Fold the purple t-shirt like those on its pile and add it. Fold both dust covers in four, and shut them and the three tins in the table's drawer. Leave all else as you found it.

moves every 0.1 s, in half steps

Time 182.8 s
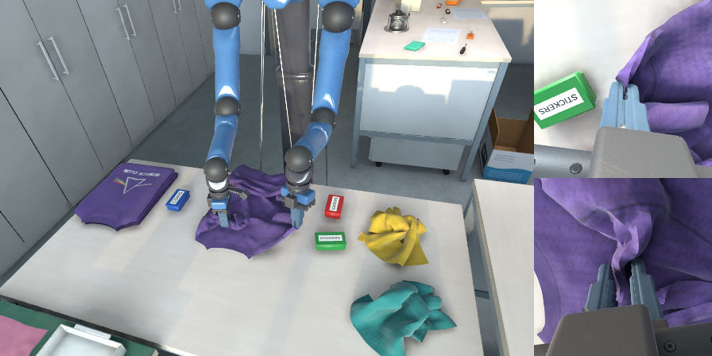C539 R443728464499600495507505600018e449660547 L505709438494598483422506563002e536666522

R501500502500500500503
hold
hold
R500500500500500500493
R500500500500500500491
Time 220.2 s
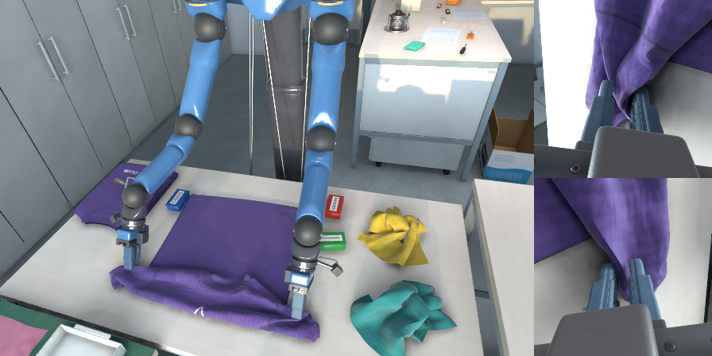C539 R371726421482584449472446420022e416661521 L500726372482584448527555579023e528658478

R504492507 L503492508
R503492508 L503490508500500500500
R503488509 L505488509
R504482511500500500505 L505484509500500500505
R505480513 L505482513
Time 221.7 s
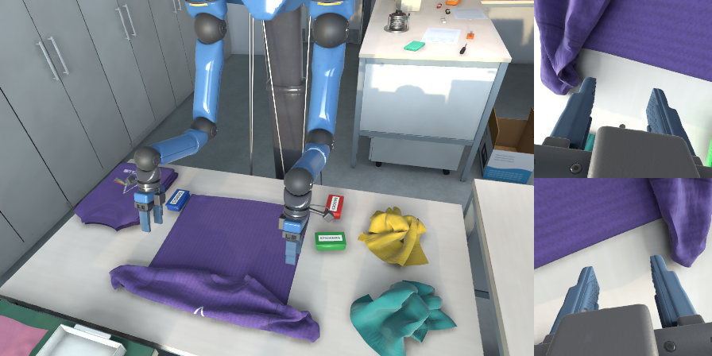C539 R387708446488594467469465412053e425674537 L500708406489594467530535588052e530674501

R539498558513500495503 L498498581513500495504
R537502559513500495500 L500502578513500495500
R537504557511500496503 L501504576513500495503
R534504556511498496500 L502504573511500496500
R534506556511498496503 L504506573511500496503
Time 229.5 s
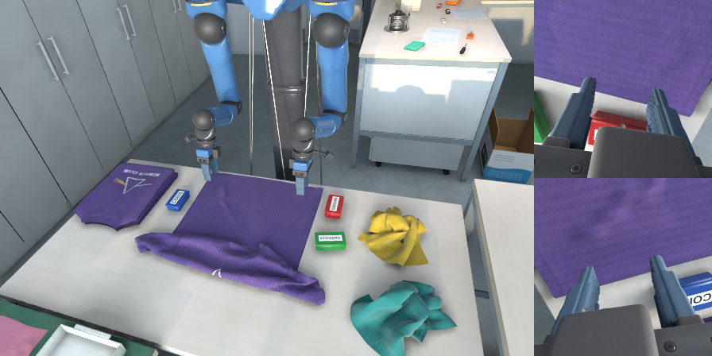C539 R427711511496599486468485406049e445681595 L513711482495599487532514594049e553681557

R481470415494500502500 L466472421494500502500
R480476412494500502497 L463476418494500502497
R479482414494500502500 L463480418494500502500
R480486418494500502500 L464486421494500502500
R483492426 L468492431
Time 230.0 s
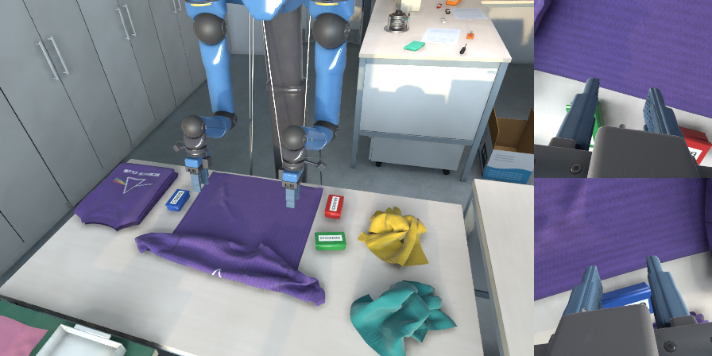C539 R422706488494598481468480407046e440683571 L503706460494598482532519593046e541683535

R485496433500500500497 L472498438498500501496
R487500439504500499500 L474502443502500499500
R489504443504500499500 L474504448504500499500
R489506449504500499500 L475504453504500499500
R491506455504500499497 L479506458504500499500
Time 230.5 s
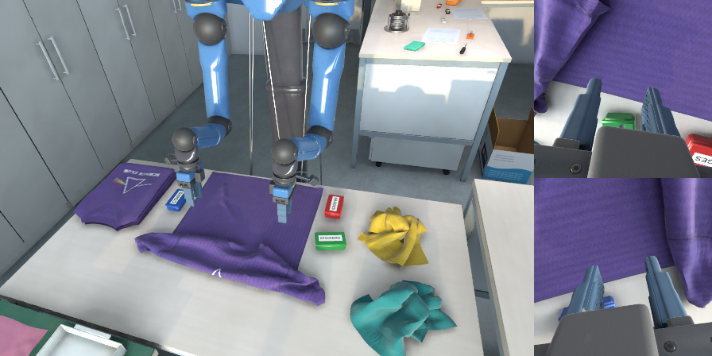C539 R418707472495599485468484406040e437681554 L495707445495599485532516593042e533681520

R493506460504500499500 L481508464504500499500
R495506468 L486506471502500499497
R496504482 L492502484502500499497
R498500494500500500500 L498500494500500500497
hold
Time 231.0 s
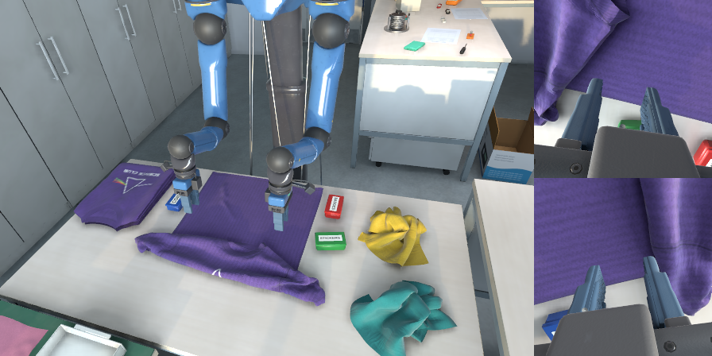C539 R417708466496599487468486406040e435679546 L493708439496599487532514594039e530678513

hold
hold
hold
hold
hold
R497504491502500499500 L499502485502504499500
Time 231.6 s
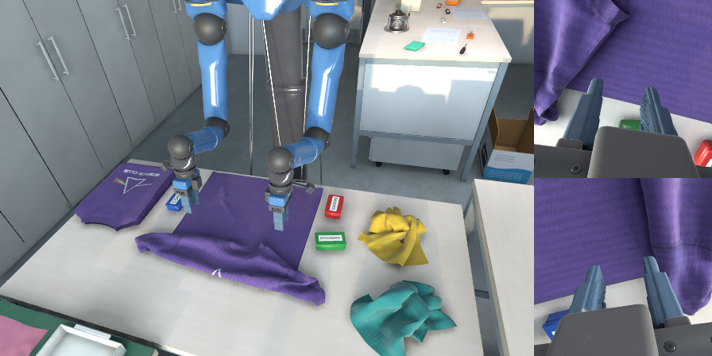C539 R417708466496599487468486406040e435679546 L493708439496599487532514594039e530678513

R492508477504500499500 L498504469504506499500
R487514469506500498500 L496508457506506498500
R486518465508502497500 L496514451508508497500
R486522465509502497500 L496520451508510497500
R487526469509500497500 L497524454508512497500
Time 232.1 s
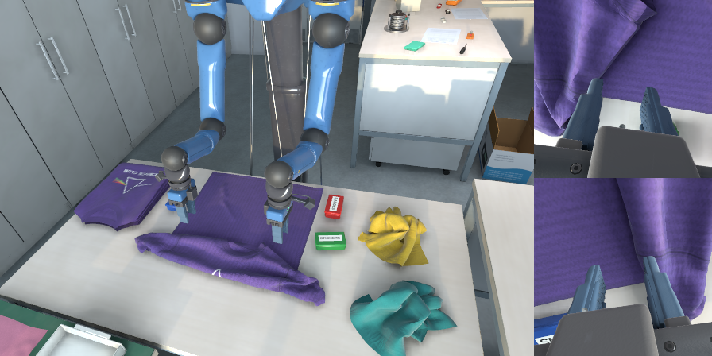C539 R414713457498600493467493406040e432674537 L492711428497600493540508592039e526673502

R489528474509500497500 L497528461507512496500
R491530480508500497500 L497530467507512496500
R493532486506500498500 L498532477508510497500
R494536489 L499536484504510499500
R495536491 L501540489500508500500
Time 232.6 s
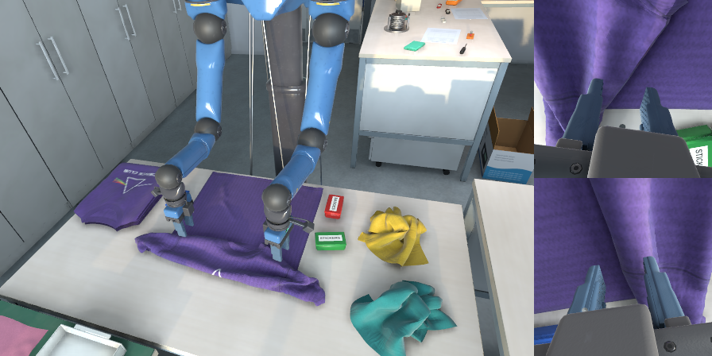C539 R411722452500600500467500406040e430670529 L491721419500600500550500587039e523668493

R496536495 L500540494500506500500
R499532496 L501536496500504500500
R499526498 L499530498500504500500
R500514500 L500518500
R500504500
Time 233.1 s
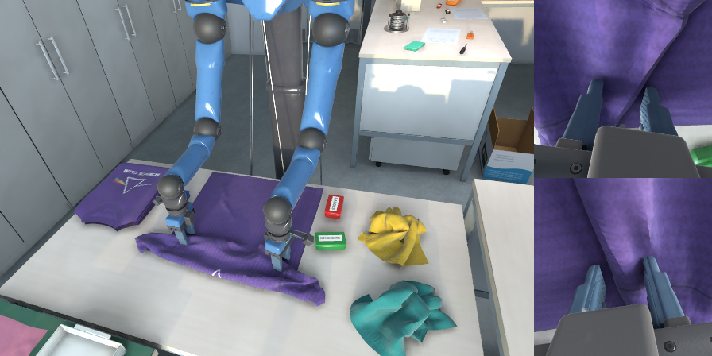C539 R411730451500600500467500406040e430670529 L491730418500600501553499585039e523667491

hold
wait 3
R500500500500500500492 L500500500500500500493
hold
hold
hold
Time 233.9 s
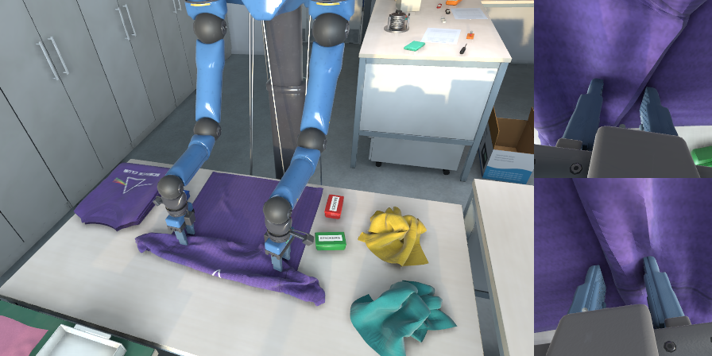C539 R411730451500600500467500406040e430670529 L491730418500600500553500585039e523667491

hold
hold
R501500502500500500492 L500500500500500500490
L500500500500500500490
R500500500
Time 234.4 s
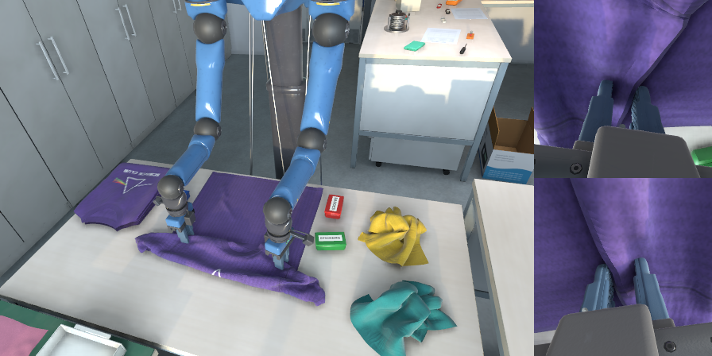C539 R411730451500600500467500406024e430670529 L491730418500600501553500585022e523667491

hold
hold
R500498500500500500490 L500498500500500500490
R500498500500500500490 L499498498500500500490
R500500500 L499500498500500500504
L500500500
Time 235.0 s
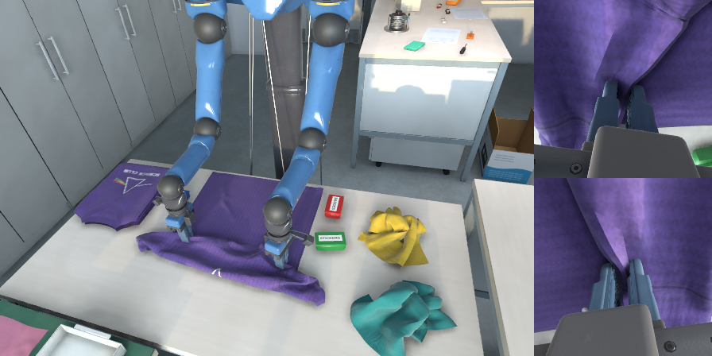C539 R411730451500600500467500406014e430670528 L491730418500600501553499585016e522666491

hold
R500500500500500500493 L500498500498500501492
R500500500500500500493 L500500500498500501492
L500500500500500500492
hold
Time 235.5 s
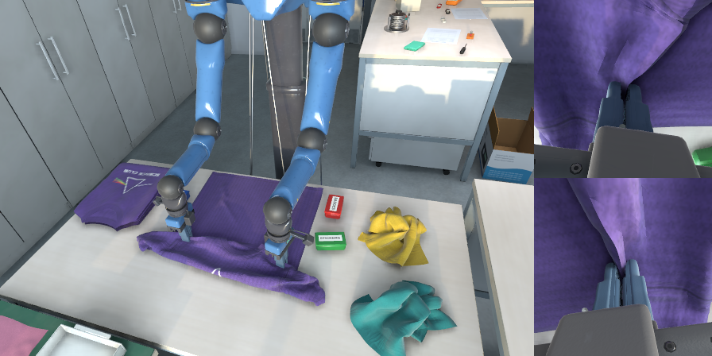C539 R411730451500600500467500406007e430670528 L491730418500600500553500585006e523667491

L500500500500500500495
hold
hold
hold
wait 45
R499500498
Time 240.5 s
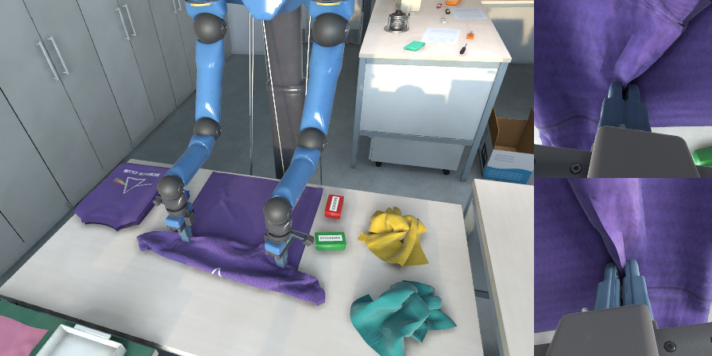C539 R411730451500600500467500406007e430670528 L491730418500600500553500585004e523667491

hold
hold
L499500498
hold
hold
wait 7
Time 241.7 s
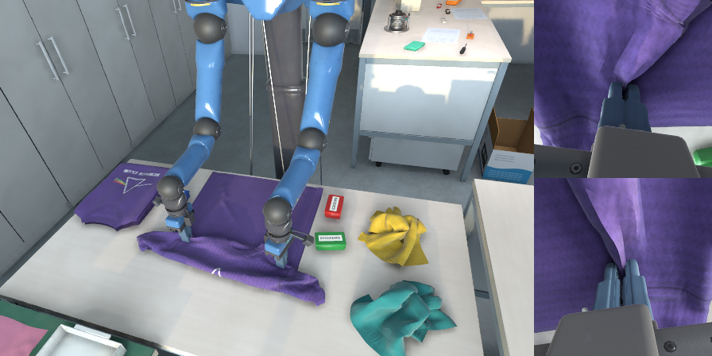C539 R411730450500600500467500406006e430669528 L491730418500600500553500585004e522666491

R499490496498500501500 L499488498498498501500
R498478494496500501500 L499478496496496501500
R496470493494500502500 L498472494494496502500
R495468491494500502500 L499470492494496502500
R492466490494500502500 L499468490494496502500
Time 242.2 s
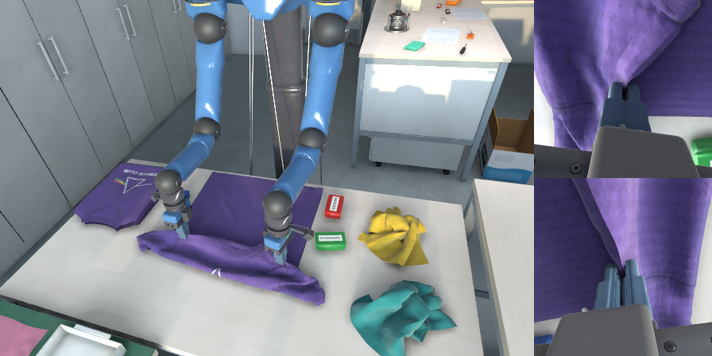C539 R410723448499600496467496406006e430670528 L491723416498600496550504586004e523667492

R491466486493500504500 L497466486492494503500
R492466482493500504500 L497468484492494503500
R491468480492500503500 L498468482492494503500
R488472477489500504500 L496468476489492504500
R486474473487500505500 L492472471487492505500
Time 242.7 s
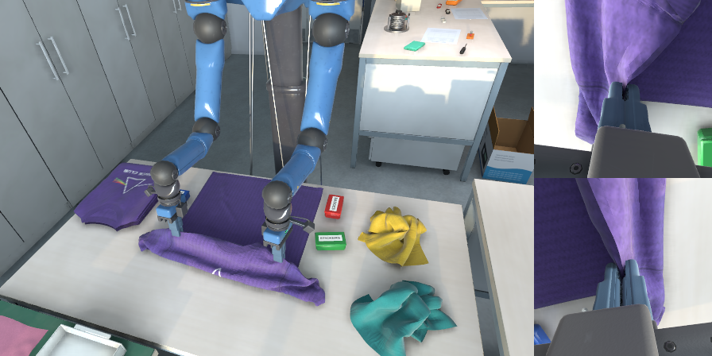C539 R407715443495599487468486406006e429669527 L489714410496599487544514589004e523667491

R484474467485502505500 L490472465486494507500
R482476460483502506500 L488470458484494508500
R479478452480502505500 L485474450482492508500
R478480448480502505500 L484478446482492508500
R476484449481504507500 L484482446482492508500
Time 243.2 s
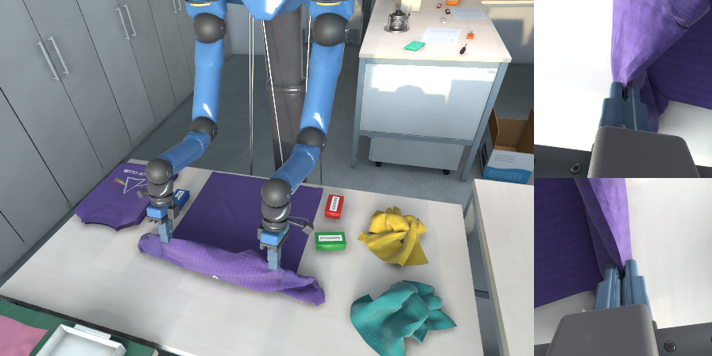C539 R401709430490595471467469411006e428667524 L485707397490595471537530588004e522664488

R477488451481504507500 L484486446482492508500
R481498456483502506500 L485498450482492508500
R483506457484502503500 L486506452482492508500
R483512457484504503500 L486516454484494510500
R483520462484504503500 L487522456484494510500
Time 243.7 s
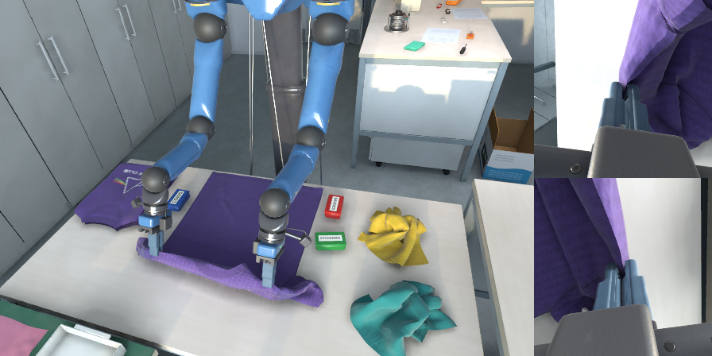C539 R396710417485589457466454418006e426663520 L481709383484589456527547584004e520660484

R484524465484504503500 L488526458484492510500
R486524465484504503500 L489528462486494507500
R488522470486502503500 L491524467486494507500
R490522476488502502500 L493524473486494509500
R492520477488504502500 L492524477490494508500
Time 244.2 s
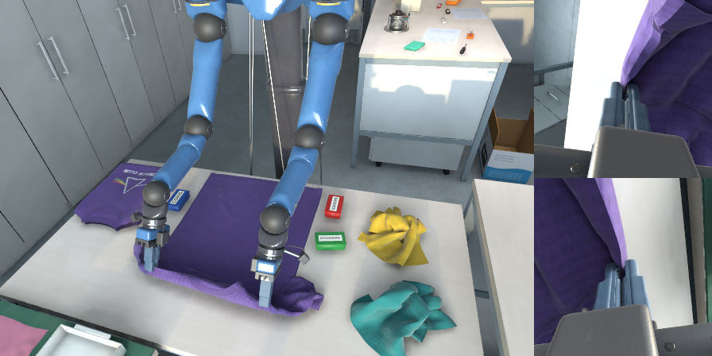C539 R392717409482582446464444426006e425661517 L478716374480581444518559579004e519657480

R493520479490504501500 L492522477491496505500
R494520483492504503500 L495522480491496505500
R493520486494504502500 L497522484491496505500
R495516487494502500500 L497518486491496505500
R495516491494502500500 L496516489493496504500
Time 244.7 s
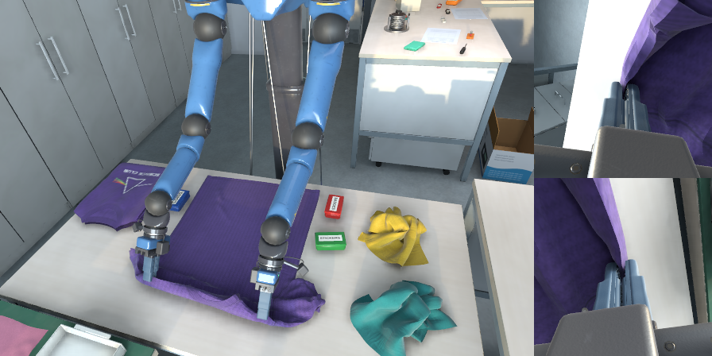C539 R391722404480578441463438431006e424657514 L476722369478575438512565575003e518652476

R496514493494502500500 L497514491495498504500
R497510492 L498514494495498504500
R499506496498502501500
hold
hold
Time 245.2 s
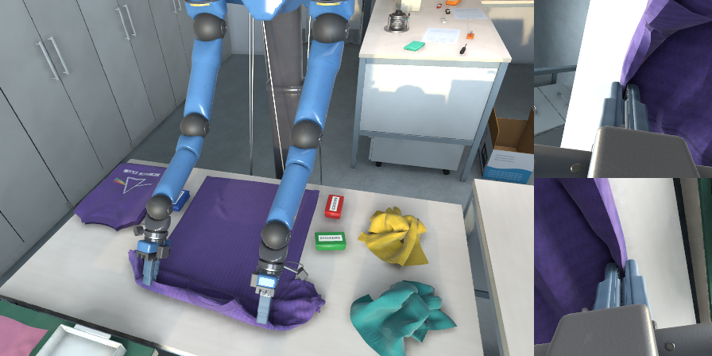C539 R390725403479577440462437433006e424656512 L476725368477573435510568573003e516649474

hold
hold
hold
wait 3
R499498498496500501506 L499496498498500501510
R497496497494500502509 L501494497496500499511
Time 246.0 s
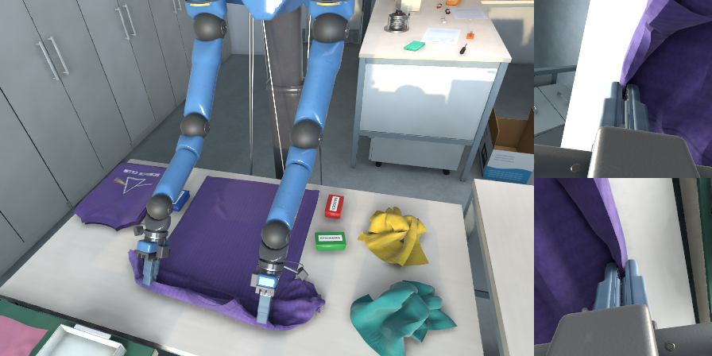C539 R390724403479576439462436433006e424656512 L476724368477573435510568573003e516649474

R496496495494500502500 L501494497496498499500
R496494493494500502516 L499494498496498501519
R497494491494500502500 L499492498496500501500
R497494491492500503500 L499492498496500501500
R498494488492500503500 L498492494494500502500
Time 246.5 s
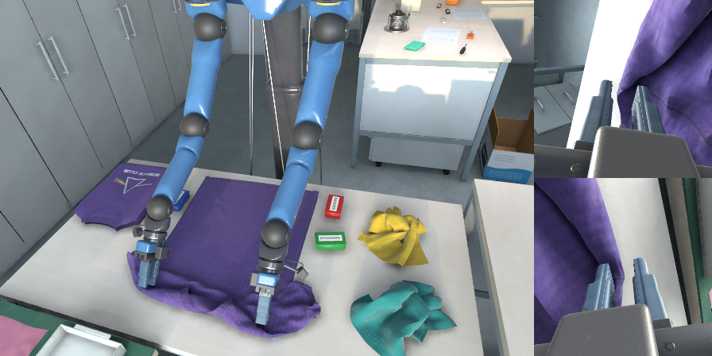C539 R389723400477572434464431437022e423656512 L476723367477570432509571570022e517651475

R497494486492500503505 L498494494494500502505
R496492482491500503500 L497492492494500502500
R496492482491500503503 L497492492494500502500
R495490485492500503500 L497492492494500502500
R494488489492500503500 L498490494494500502504
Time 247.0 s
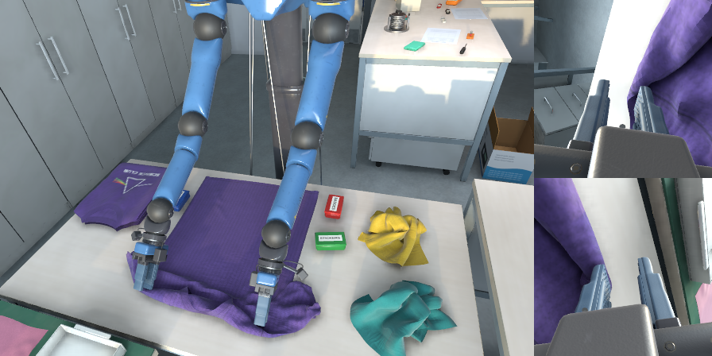C539 R388722396475566429465426442030e423653509 L475721365476566429508574567027e517651475

R490478497495502498500 L501478496497498503500
R489470504498506494503 L506470500502494506500
R487456506499508492500 L513458500506492506500
R486450509501506491500 L517450500506494506503
R486450509501506491500 L522454501504494507500
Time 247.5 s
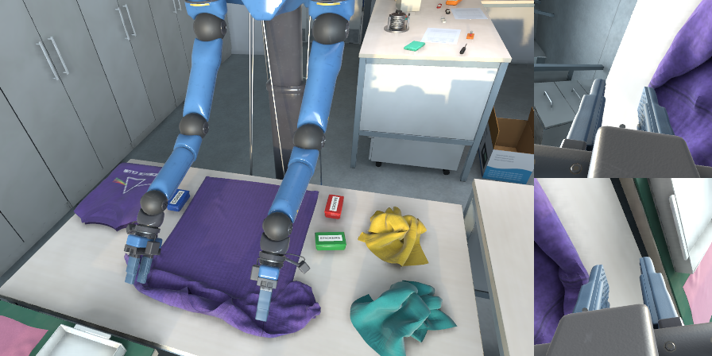C539 R385713396475565428460426446033e422656513 L477713364476566429502574568034e520656479

R487460513501508491500 L522462501504492507500
R486470515501510489500 L522468503509490507500
R487476517504512488503 L523476505511488507500
R486480522506514487500 L527482510511486507500
R486482526504514488500 L528482514511486509500
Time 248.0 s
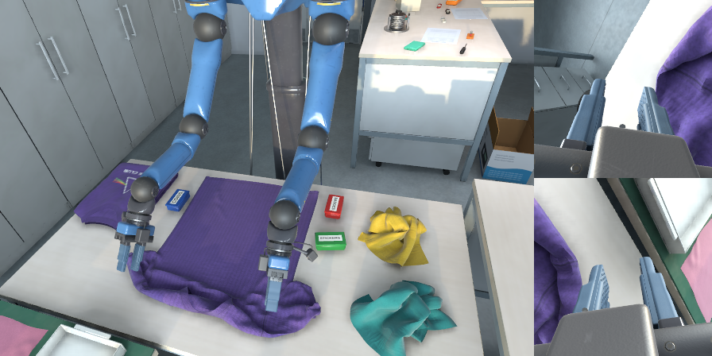C539 R381703401476570433446433449033e421659516 L484703366479570432489567573034e523659481

R486484532504514486500 L529482517513486508500
R487482536504514486500 L531482521513486506500
R487484541504514488500 L534484524511486507500
R486486545506512487500 L537486527511488507500
R487486549506512485500 L538486531511488509500
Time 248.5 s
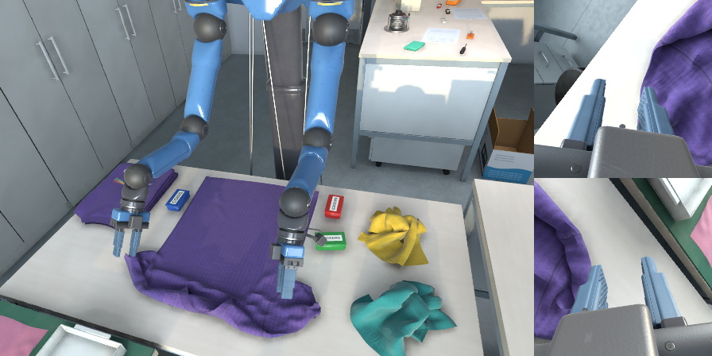C539 R377699412477576440432443454036e420663521 L493699372482576438474557578034e527663484

R488488551504514486500 L540488535513486508500
R485488556504514488500 L542490536513486506500
R485490560506514487500 L545490539511486507500
R486492564506514485500 L547492543511486507500
R487492568504514486500 L547492545513486508500
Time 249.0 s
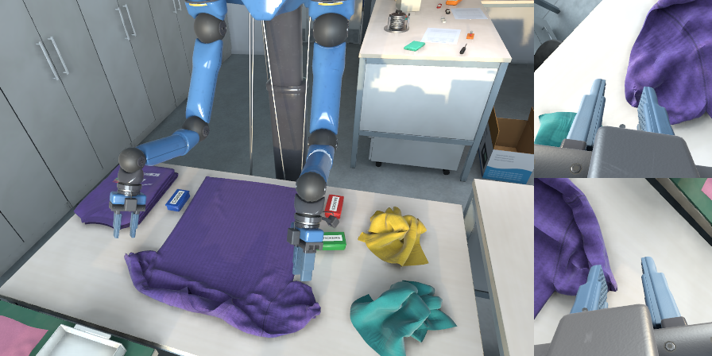C539 R374696428479582446419455462036e419668529 L505696382484582445460546579034e532668491

R487494572504514488500 L549492549513488508500
R486496575506512487500 L554496551511488507500
R486498577506512487500 L554498553511486507500
R487498572504512488500 L549498551513486506500
R492500545504508492500 L532498531508492504500
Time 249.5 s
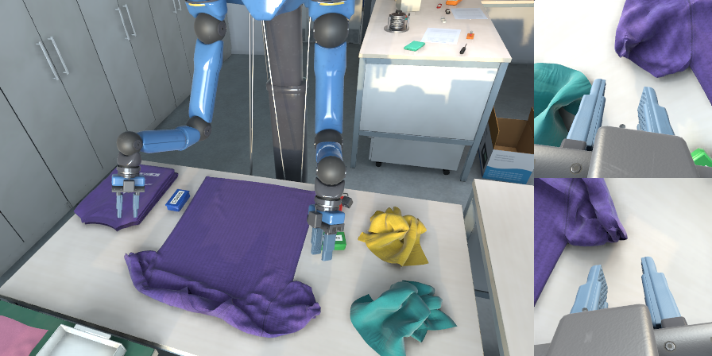C539 R370695448483586452410466471036e419673540 L520695397484586452447533578034e538673499

R497500516
hold
R499502496500500500500
hold
R503498503 L499500504
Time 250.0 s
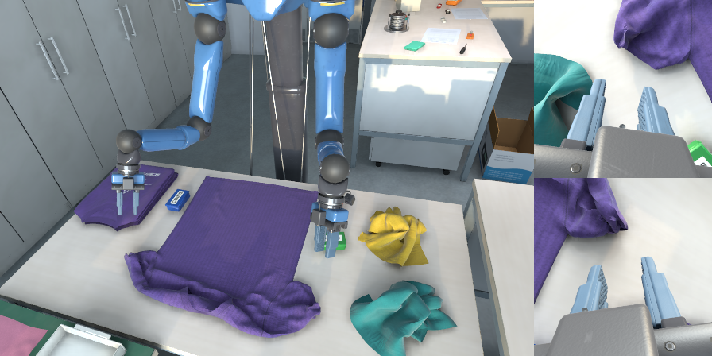C539 R369695450484587453410468472036e419674541 L521695398484587453446532578034e539674499

R515498520503494501500 L498500526501506497500
R529502536507490502500 L497502547504512494500
R539506546510486503500 L498504562506514494500
R544506553511482502500 L498506568507516491500
R548508560511482502500 L497508577507518489500
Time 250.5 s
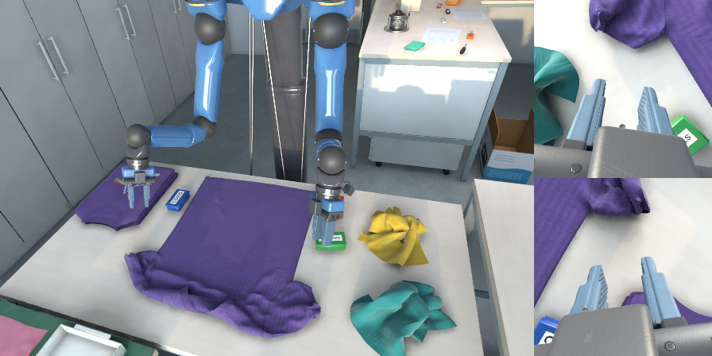C539 R378696460487589457414468461036e424677547 L520696411484590458456532584034e539677507

R551510563512480504500 L495510582507520489500
R553512568514478504500 L494512587509522489500
R554514570516476503500 L497514590511524488500
R555516572516476505500 L498516594511526488500
R553518575516474505500 L497518594510526486500
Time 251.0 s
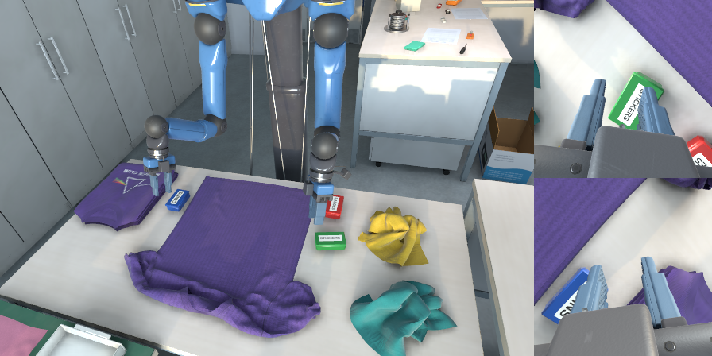C539 R392699479491594467426471439036e433682560 L519700435487594469479528594034e540682523

R551520575518472504500 L497520594510526486500
R548520577518474504497 L497520594512526485500
R545522575518474502500 L497522594513526487500
R543524574518476502500 L498524592511526490500
R539526577515478501500 L504526592511522490500
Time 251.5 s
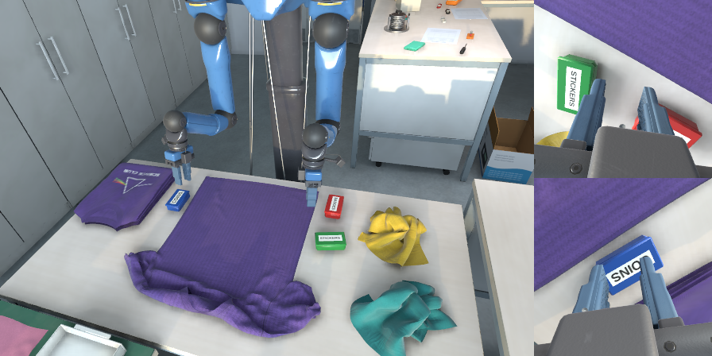C539 R405705500494598481445480419033e441683575 L518706461493598481507520598034e544683541

R540528579512482498500 L509528592512518492500
R537532576512484498500 L512530591511516494500
R534534573512484498500 L515534588509516497497
R529534564512484498500 L516534577511516496500
R523534555510484499500 L514534565511516494500
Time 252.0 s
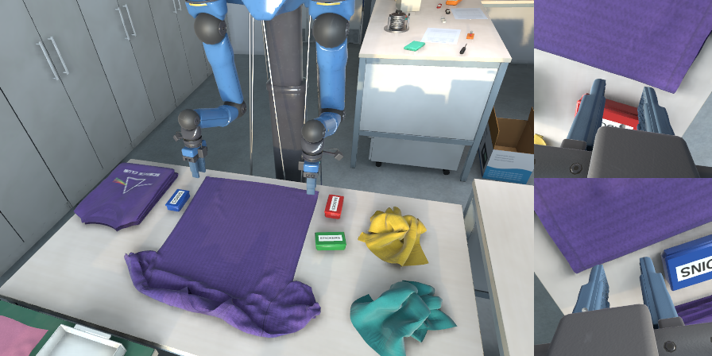C539 R415714521497600491459491409033e451681594 L522714486497600492524509597032e552680562

R516534541509486497500 L511534549509514495500
R512534530509488497500 L508534535508512497500
R509532520 L506532523506506498500
R505530513504498501500 L504530518506502498500
R503528509504500499500 L502528512504500499500
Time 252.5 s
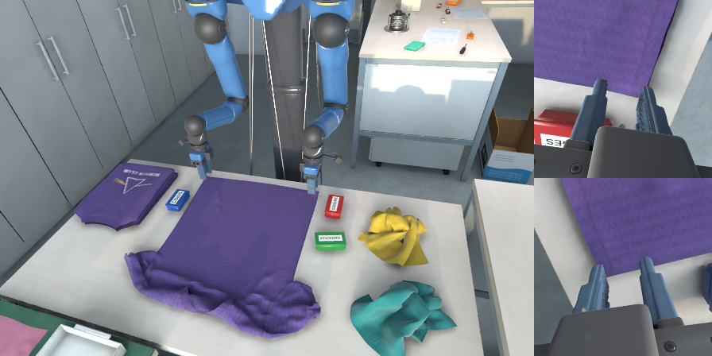C539 R418724529499600498467498406033e454679600 L524724495499600498533502594031e556678569

R504526507504500499500 L501528508
R502524506 L502524506502500499500
R501520504502500499500 L501520504
R500510500 L501510502502500499500
hold
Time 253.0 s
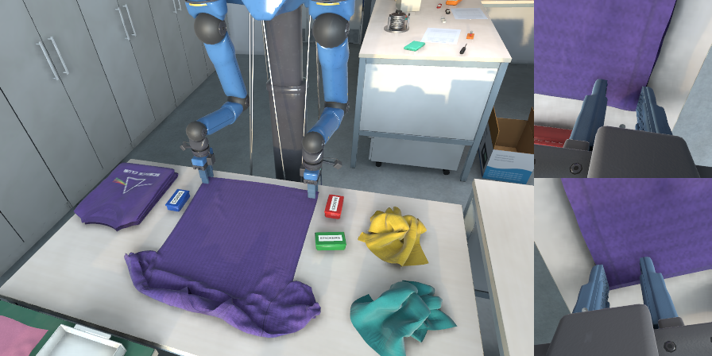C539 R419729530500600500467500406033e454679601 L524730497500600500533500595031e556677570

R500500500
hold
L500500500
R500502500 L500502500
R500504500 L500504500
R500506500 L500506500
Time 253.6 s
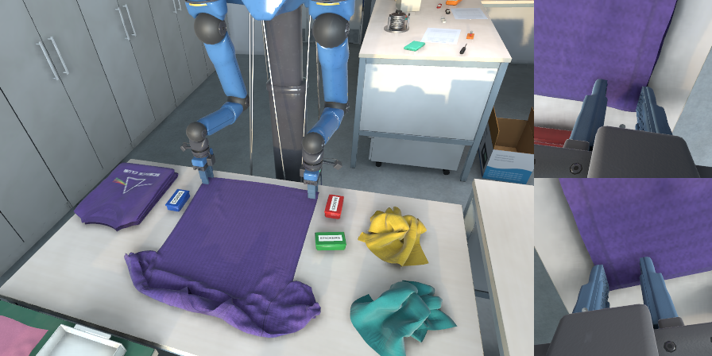C539 R419730530500600500467500406033e454678601 L524730497500600500533500595031e556677570

R500506500500500500497 L500506500
R500506500500500500496 L500504500
R500504500500500500509 L500504500
R500504500 L500506500
R500506500500500500490 L500506500500500500494
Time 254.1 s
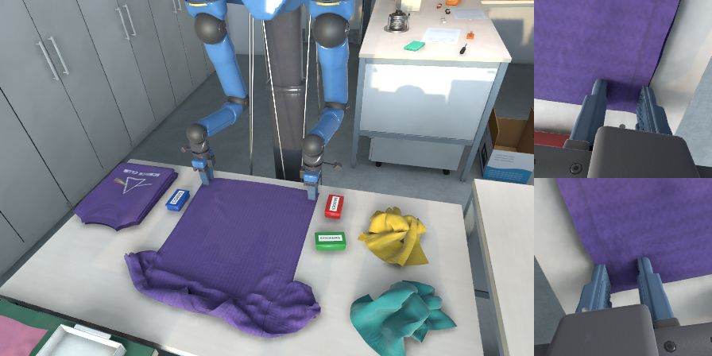C539 R419732530500600500467500406029e454678601 L524732497500600500533500595031e556677570

R500506500 L500504500
R500506500 L500504500500500500491
R500508500 L500504500500500500490
R500506500500500500495
R499506498 L499506498500500500503
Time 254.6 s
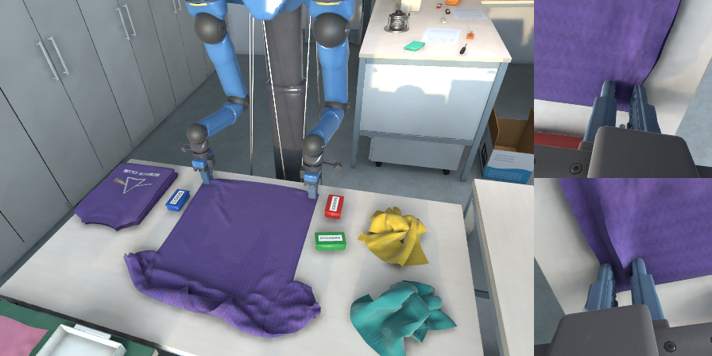C539 R419732530500600500467500406018e454678601 L524732497500600500533500595017e556677570

R499506496500500500492 L498504494500500500495
R498506494 L497504492
R497504492500500500494 L497504492500500500492
R497506492500500500495 L497504492500500500492
R497506492 L497504492500500500495
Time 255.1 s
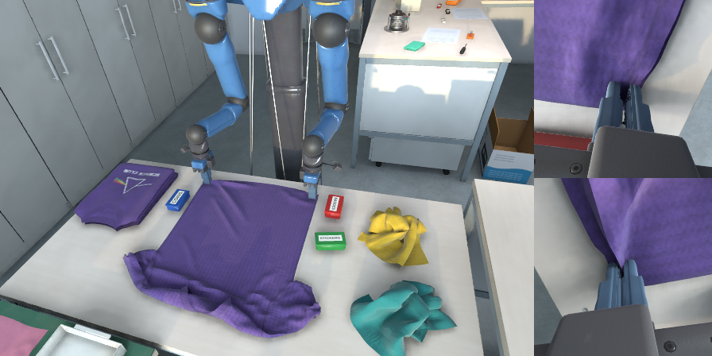C539 R419732529500600500467500406004e454679600 L524732496500600500533500595007e556678569

R497504492 L497504492
R497504492 L497506492
R497506492 L497506491
R497506492 L497504492500500500495
hold
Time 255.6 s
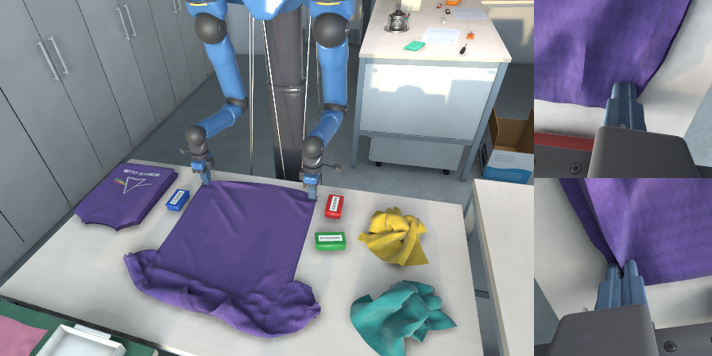C539 R418732527500600500467500406004e453679599 L523732494500600500533500595000e555678567

L499506496
hold
L499504498
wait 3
R499504498 L499496498500500500510
L499492498499500498511
L499488498
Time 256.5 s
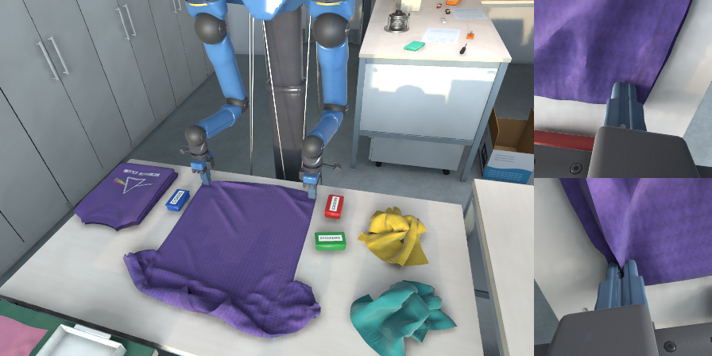C539 R418732527500600500467500406004e453679599 L523731494500600500533500595000e555678567

L498484501500500500521
L498484501
L498488501500500500512
L498490501
L496492501500500500508
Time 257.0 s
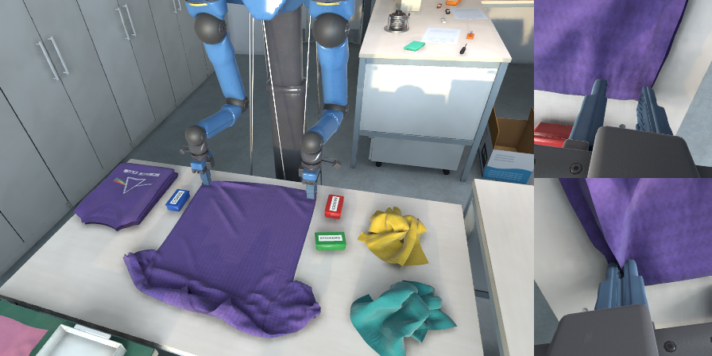C539 R418732527500600500467500406004e453679599 L523728494500600500533500595032e555678567

L496496499
L496498499
hold
hold
hold
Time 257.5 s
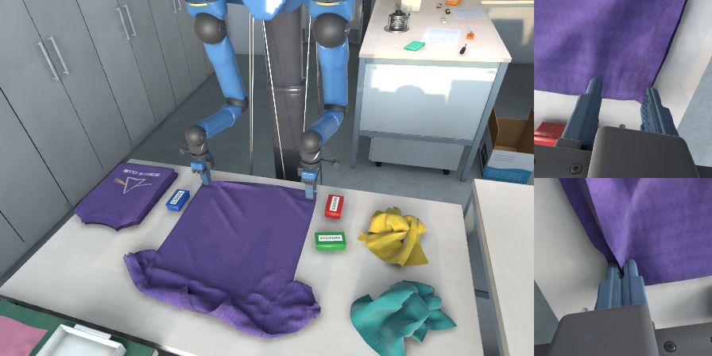C539 R418732527500600500467500406004e453679599 L522727494500600500533500595040e556678566

L500506500
L500512500498500501500
L500514500
L500512500498500501500
L500508500
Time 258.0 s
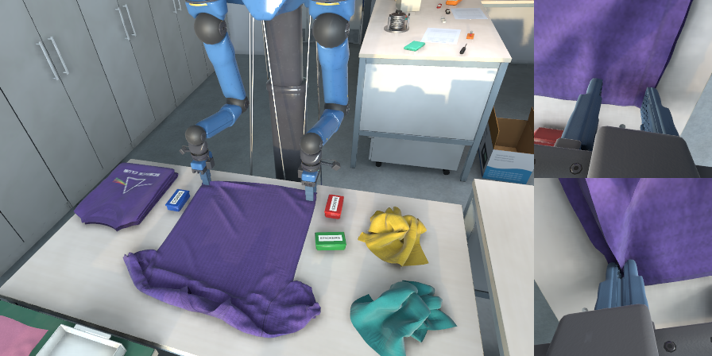C539 R418732527500600500467500406004e453679599 L522730494500600499533501595040e556678567

hold
hold
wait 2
L499504498
L499506498
L500504500
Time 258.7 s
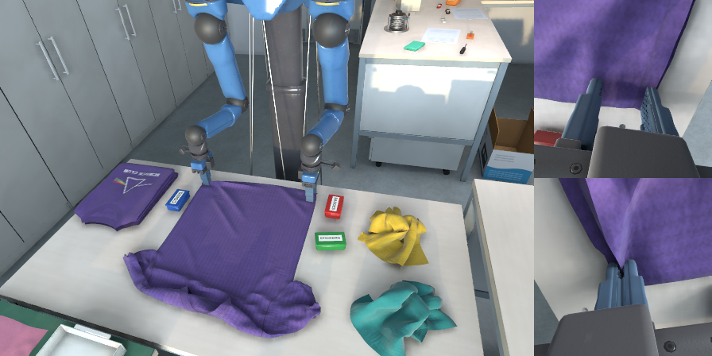C539 R418732527500600500467500406004e453679599 L522731494500600498533502595040e556678567

L498504501
L498506501
L499506498
L499504498
L500504500500500500490
L500504500500500500490
